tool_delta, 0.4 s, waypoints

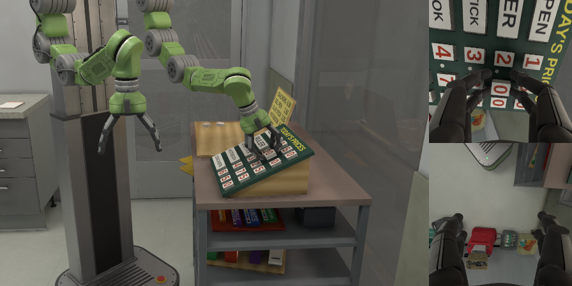R -219 355 1021, 0 100 0, 99 0 16, 126, tips 18 -74 147, 18 74 147, -18 74 147, -18 -74 147. L 175 444 1241, 42 90 12, 88 -43 21, 30, tips 18 23 147, 18 -23 147, -18 -24 147, -18 23 146. Base. Camera 565, 0 32 95, 100 -1 0

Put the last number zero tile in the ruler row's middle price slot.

R499500500 L500501502500500500499t500500500i500500499m500508498r500493498 B500500500
